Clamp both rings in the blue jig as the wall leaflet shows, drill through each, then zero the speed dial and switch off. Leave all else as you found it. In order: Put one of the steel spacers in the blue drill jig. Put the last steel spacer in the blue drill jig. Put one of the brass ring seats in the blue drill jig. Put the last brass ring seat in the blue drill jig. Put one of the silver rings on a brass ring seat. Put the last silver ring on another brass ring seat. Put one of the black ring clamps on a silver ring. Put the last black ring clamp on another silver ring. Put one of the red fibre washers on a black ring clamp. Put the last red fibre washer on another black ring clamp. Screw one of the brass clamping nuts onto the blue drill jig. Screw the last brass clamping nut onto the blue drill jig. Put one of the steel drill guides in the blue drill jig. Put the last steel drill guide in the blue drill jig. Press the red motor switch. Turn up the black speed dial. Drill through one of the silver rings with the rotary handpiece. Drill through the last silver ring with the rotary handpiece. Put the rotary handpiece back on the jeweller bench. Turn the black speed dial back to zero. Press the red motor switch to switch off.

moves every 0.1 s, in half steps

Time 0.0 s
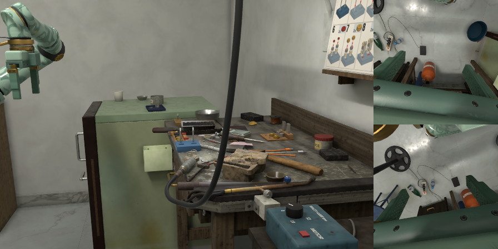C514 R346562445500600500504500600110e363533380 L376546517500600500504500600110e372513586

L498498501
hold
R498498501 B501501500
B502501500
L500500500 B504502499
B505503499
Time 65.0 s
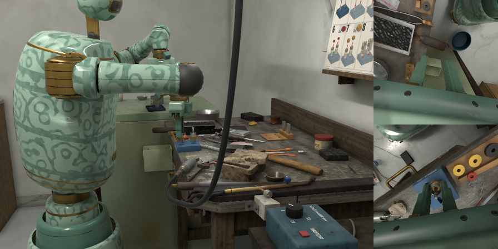C514 R486592569498600501521499598020e494535497 L467558628500600500401500487032e428526684

R500496500500500500508 L513518483503478503500
R497484499 L519530470508462504500
R497464497 L523542458510448505500
R500438487 L528550449510440505500
R499422468 L533554445510434505500
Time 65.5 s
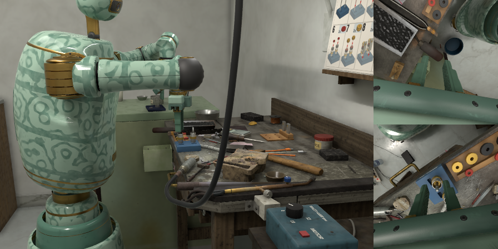C514 R485584568499600501521499598028e495529496 L473567619494600506414498450029e445526680

R500436430 L532552448513432506500
R499454392e498478396 L527554452513434506500
R498466373e489486376 L520566461508454504500
R498470373e478484374 L515574476503478501500
R497470374e465482374 L507564489
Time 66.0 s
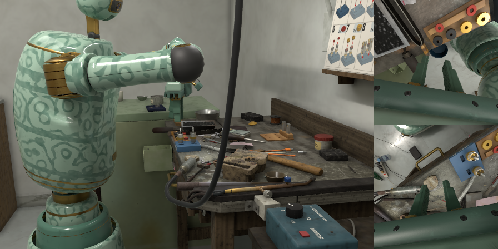C514 R486571540500600502520498598028e493522468 L481585608485598509447500416029e463534671

R498470371e452484375 L501544497499498498500
R498470371496500501500 L498522501
R498468371
R498468371
R498470373
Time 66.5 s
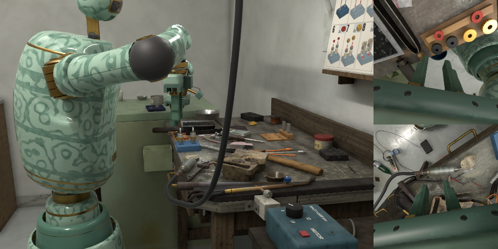C514 R486563505500600502520498598028e475517434 L481591608485599509447500415029e462538671

R497474382
R498476396
R497482422
R499488449
R500496477
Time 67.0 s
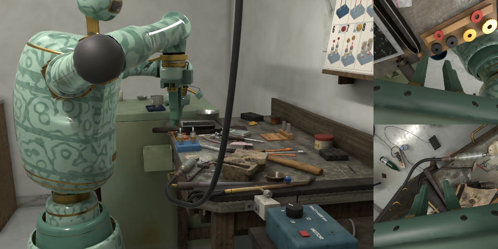C514 R486558481500600501520499598028e454517418 L481591608485599509447500415029e462538671

hold
R499498498
R499498498
hold
L499502498
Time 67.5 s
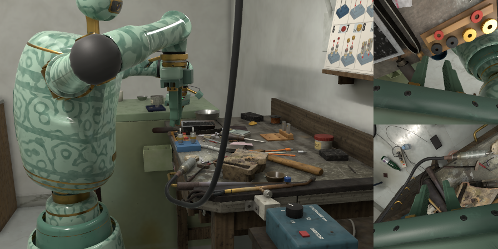C514 R486558480500600501520499598028e454517418 L481591608485599509447500415029e463538671

L502516499502500499500
L504528499504500499500
L504530499504500499500
L502526499
L500522500
